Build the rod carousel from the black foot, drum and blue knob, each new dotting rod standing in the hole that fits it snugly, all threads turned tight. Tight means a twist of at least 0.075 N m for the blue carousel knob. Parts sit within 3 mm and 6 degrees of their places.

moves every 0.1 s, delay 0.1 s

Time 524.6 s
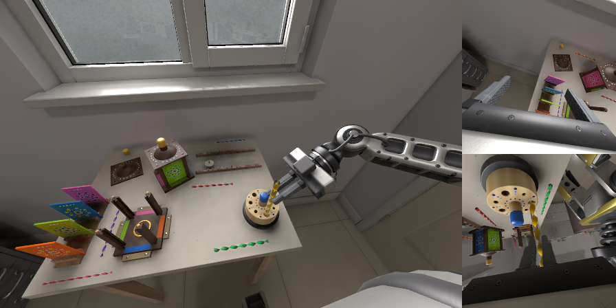C543 R526584301424556468539500408012e624543273 L378556290483577561596500527110e382521185

R500506500
R500507500
R500507500
R500507500
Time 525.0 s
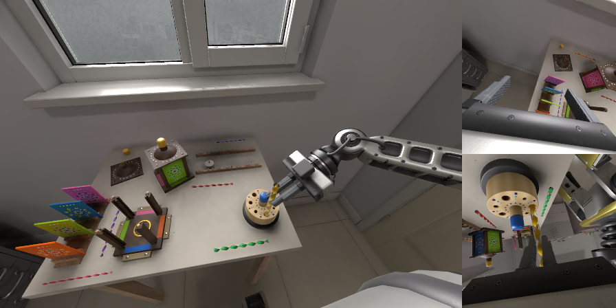C543 R527586301424556468539500408012e624544273 L378556290483577561596500527110e382521185

R500507500
R500507500
R500507500
R500507500
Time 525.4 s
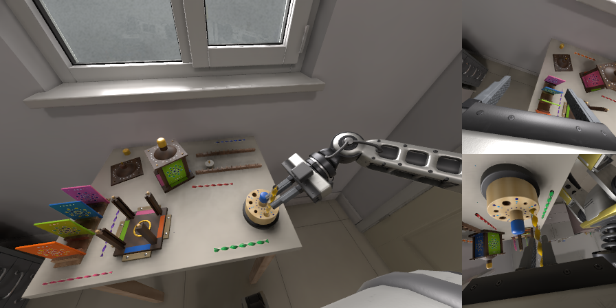C543 R527589301424556468539500408012e623545273 L378556290483577561596500527110e382521185

R500508500
R500508500
R500507500
R500500500
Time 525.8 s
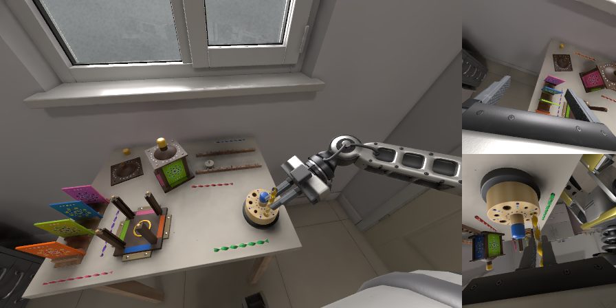C543 R527590301423556468539500408012e623546274 L378556290483577562596500527110e382521185

hold
hold
hold
hold
hold
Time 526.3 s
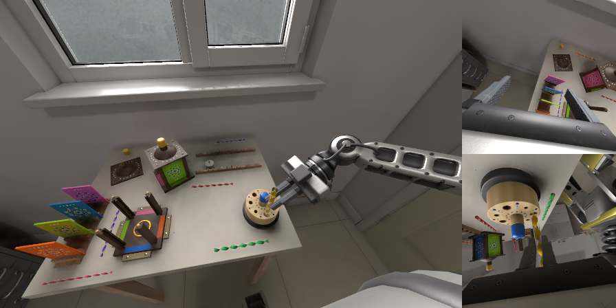C543 R526590301424556468539500408012e623546273 L378556290483577561596500527110e382521185

R500500500500500500510
R500500500500500500506
hold
hold
R503498501 L504503502499501499460
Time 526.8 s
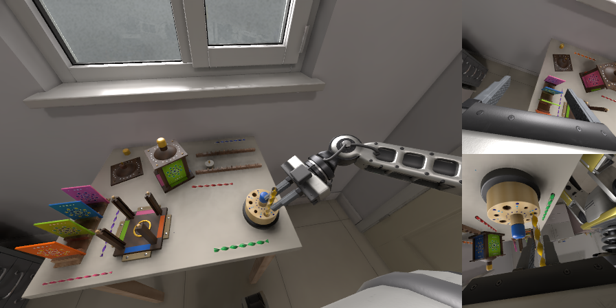C543 R526590301424556468539500408018e623546273 L378556290483577561596500527110e382521185

R509493504 L512509508496502497460
R516489507501498499500 L521516515492503494460
R520487509504496497500 L528521520488505493460
R521486510506495495500 L531523523486506493460
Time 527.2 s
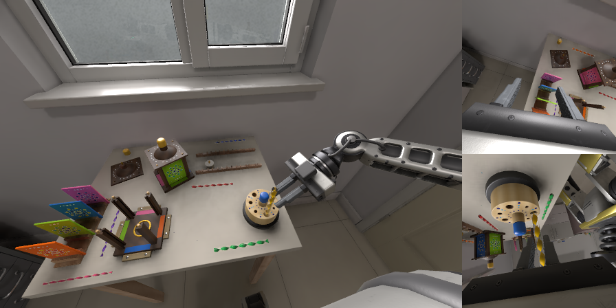C543 R531587303425557467540501409018e624541272 L384560294489583555597497524048e377526196

R520488509509492493500 L532523526485507493488
R519490508511490492500 L532524527484508493500
R517491508512489491500 L531523528484509494500
R517491508512488490500 L531522527484509494500
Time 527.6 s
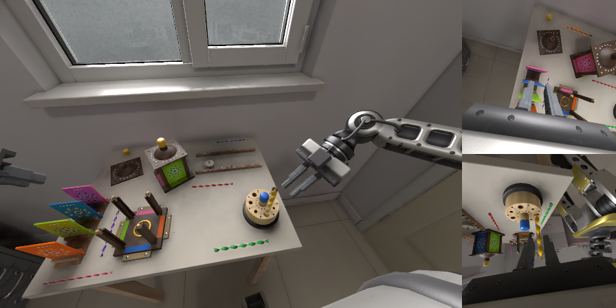C543 R540582307435569468552509415018e625538273 L398570305504593535599491514021e374537223

R516491508512488490500 L530522526484509494500e511515557
R516492509513488491500 L528522523484508495500
R516492509513488491500 L522521518484506496500
R516491509513488491500 L516522511483504498500
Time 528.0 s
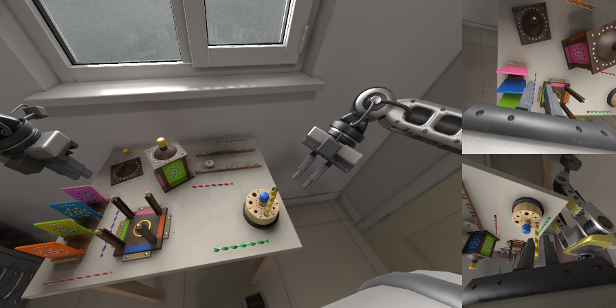C543 R547578310452583472567515428018e624539275 L410580316515598511599485505021e380543246

R515490510514488492500 L509522504482502499500
R515490511514488493500 L504521499482500501500
R515491512514488494500 L500521495482499502500e513498522
R515491512514488494500 L498522493482498502500e512492522
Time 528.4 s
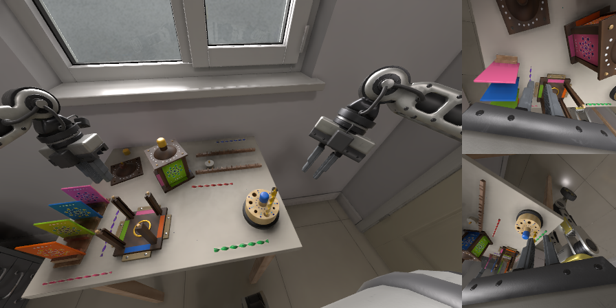C543 R553574315466592483581520445018e624538276 L413589317515597484599486507021e387545258

R514490512515488494500 L498521493481498503500e514491522
R514490513515488494500 L498520493481498503500e517493524
R515490514515488495500 L498520493481498503500e520495524
R515489515515488495500 L498520494482498502500e524503525
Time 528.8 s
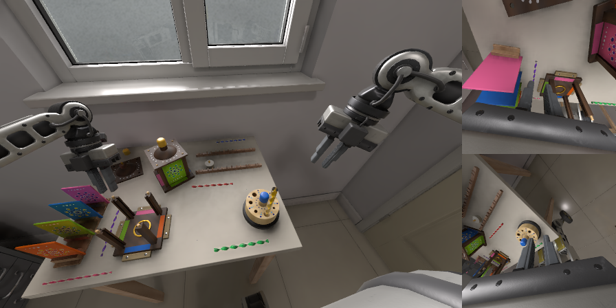C543 R560570320476597499591523465018e625534273 L412598314513590457599492513021e394542268

R516490515515489494500 L498518494483499502500e526506524
R516491517515489494500 L498516495485499502500e526507520
R517490517515489494500 L498512497489499502500e523508516
R517490517516489494500 L499508497492499501500
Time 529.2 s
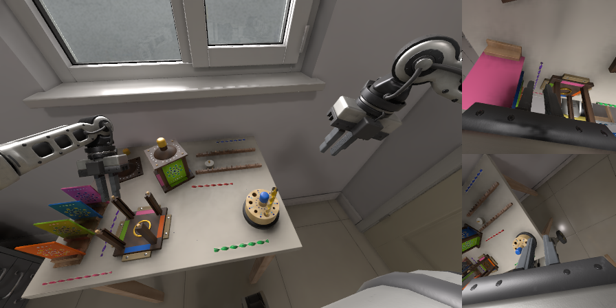C543 R566565327482597517597520486018e627526268 L412605312512577438599498516021e405545277

R517490517516489494500 L500504498
R517489518515490494500
R517489518515490494500
R517490517515489494500
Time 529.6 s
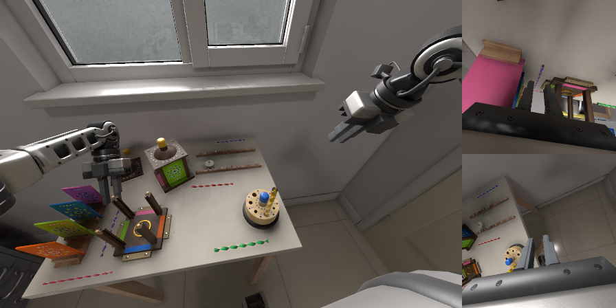C543 R574561335487592536599512505018e627516259 L412607311512574434599500517021e407546278

R515490516515490495500
R514490514513492496500
R511492511510493496500
R507495507507495497500
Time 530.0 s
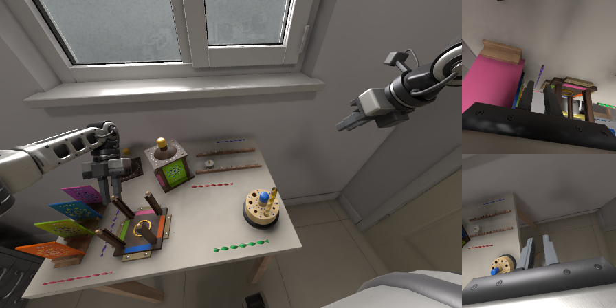C543 R580557341487584553598502521018e627511252 L412607311512574434599500517021e407546278

R503498503
hold
hold
L500505499
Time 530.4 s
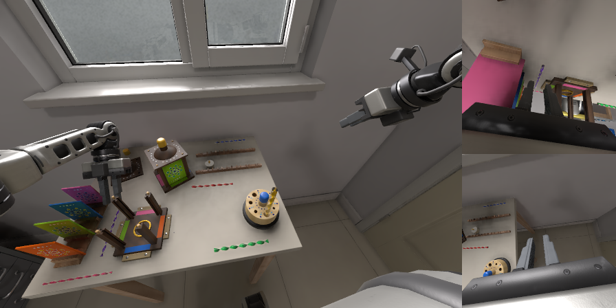C543 R581556343487582556597500524018e627510251 L412607311512574434599500517021e407546278

L500510498
L500514498
L501514499500499500500
L501513499
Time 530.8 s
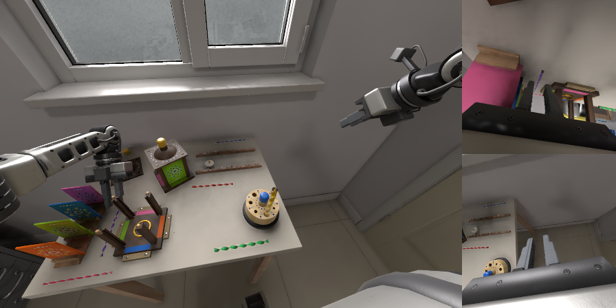C543 R581556343487582556597500524018e627510251 L412612310512574434598500518021e408549278

L500512499
L500509499
L500506500
L500503500
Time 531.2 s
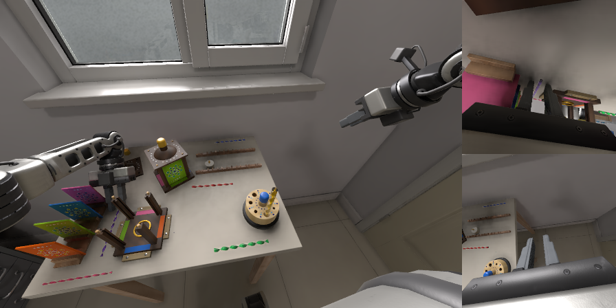C543 R581556343487582556597500524018e627510251 L412616310512574434598500518021e410551279

hold
hold
L499502500500500500479
hold
hold
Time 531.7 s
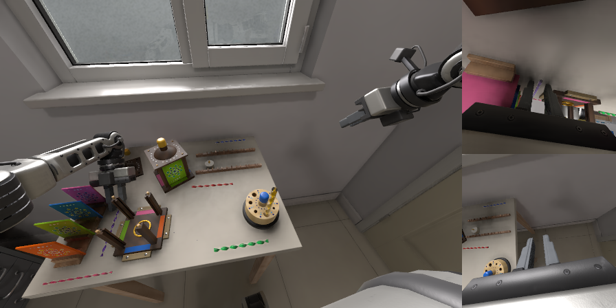C543 R581556343487582556597500524018e627510251 L412616310512574434598500518006e410551279

hold
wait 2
L501492500501500500500
L501480499503500499500
L500466498506500498500
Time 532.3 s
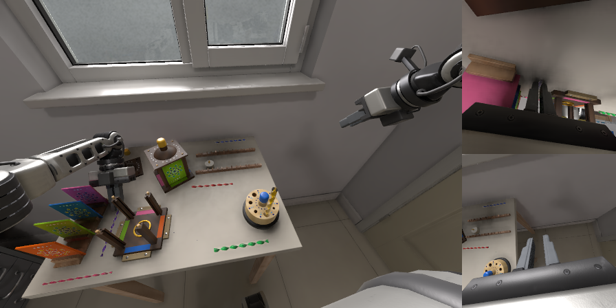C543 R581556343487582556597500524018e627510251 L412613310512574434598500518005e406548277

L501458497509501497500
L502452496513501495500
L502449495516501493500
L503447497517500493500
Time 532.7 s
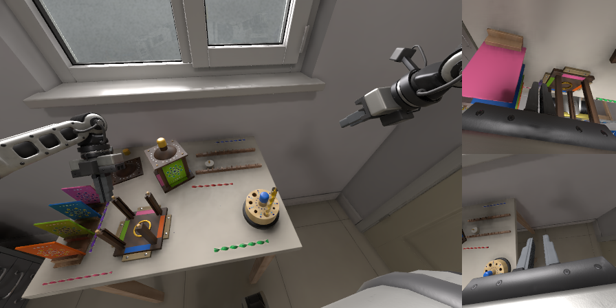C543 R581556343487582556597500524018e627510251 L412595309515584447598492516005e391538265

L505447500517500492500
L508447505516500491500e485479480
L510448509515499491500e492479488
L515452513514499491500
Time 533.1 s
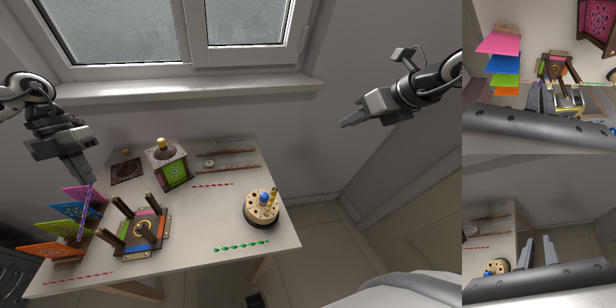C543 R581556343487582556597500524018e627511251 L415573310526592470597477512005e384529256

L521459514513500492500
L530470512513502494500
L538481507514504496500
L546492503515506499500
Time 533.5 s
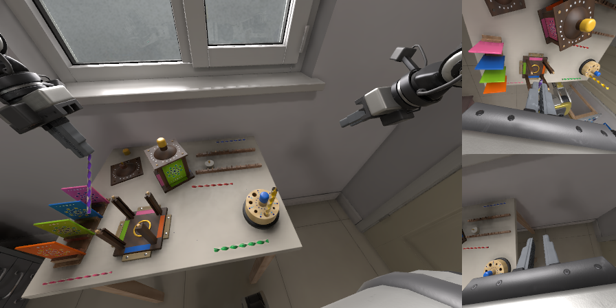C543 R581556343487582556597500524018e627510251 L425557315535593488594465505005e384525256

L552500500515507501500
L555504499515508502500
L555505498515508502500e508497512
L556504498515509502500e511496516
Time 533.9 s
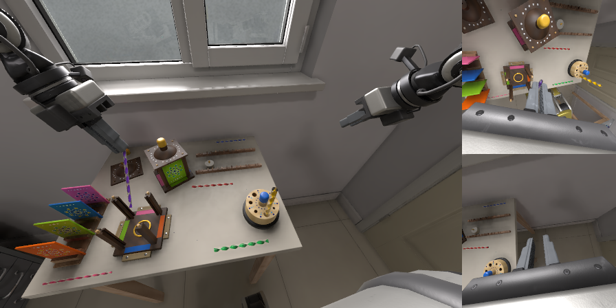C543 R581556343487582556597500524018e627510251 L447556315533594505594468487005e386525259

L556504498515509502500e515496520
L556504498515508502500
L556504498516508503500
L556503498516508503500
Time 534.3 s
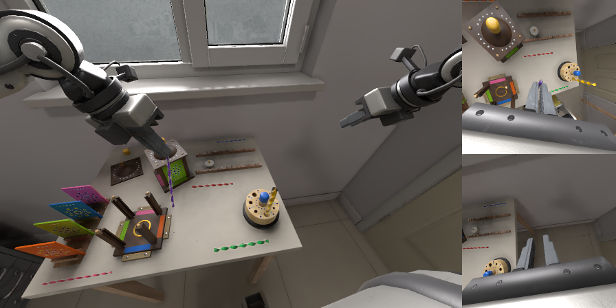C543 R581556343487582556597500524018e627510251 L472558314531593522592477469005e394523269

L556503498515509502500
L555502499515509502500
L555501500514509501500
L555498503513511499500
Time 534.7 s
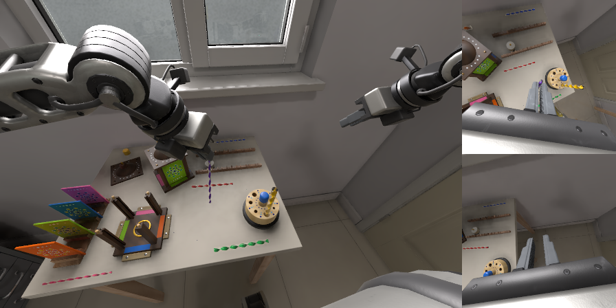C543 R581556343487582556597500524018e627510251 L495559313531587539588489453005e410520281

L552496506512513498500
L548495508511514497500
L543496509510516495500
L534504508509516494500
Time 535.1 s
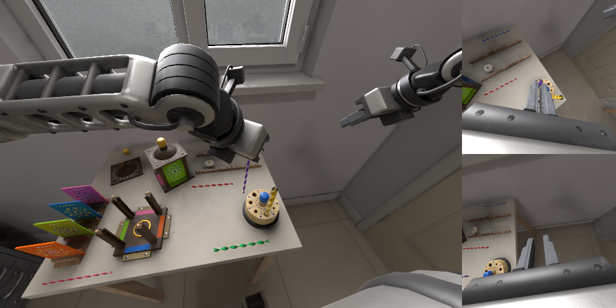C543 R581556343487582556597500524018e627510251 L517558316542578546577496436005e423521288

L524513507508516495500
L513521504507514496500
L506525502505510497500
L501521500503506497500
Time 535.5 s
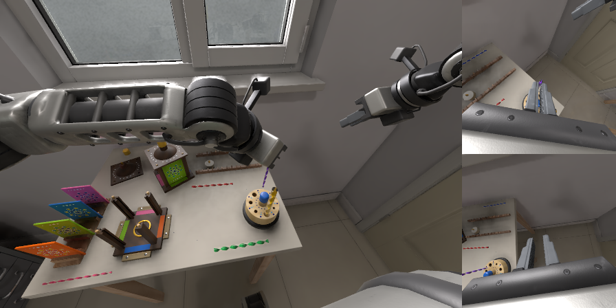C543 R581556343487582556597500524018e627510251 L527564318557570543561500421005e423530288

L500514500502504498500
L500508499
hold
hold
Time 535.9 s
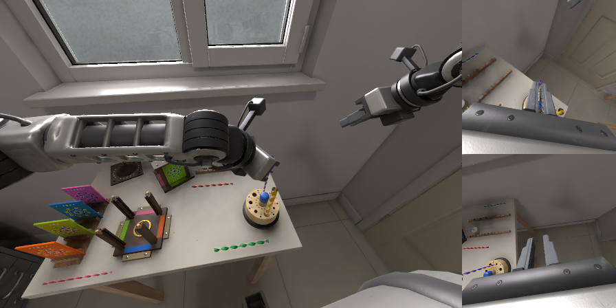C543 R581556343487582556597500524018e627510251 L527569318560568542557500418005e422533288

hold
L500500501
L501501501
L502503501
L501504500
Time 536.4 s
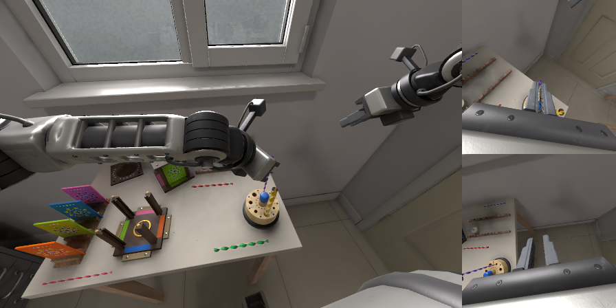C543 R581556343487582556597500524018e627510251 L527570318560568542557500418005e422533288

L500505500
L500506500
L500507500
L500506499
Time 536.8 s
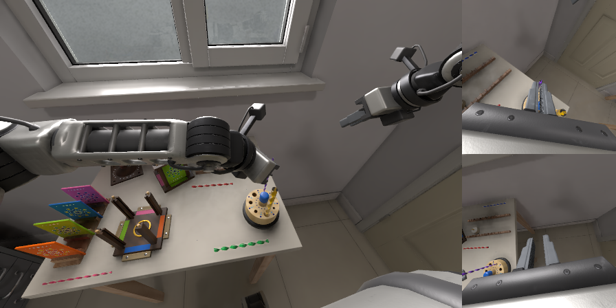C543 R581556343487582556597500524018e627510251 L527572318560568542557500418005e422535288

L500506500
L500506500
L500507500
L500507500
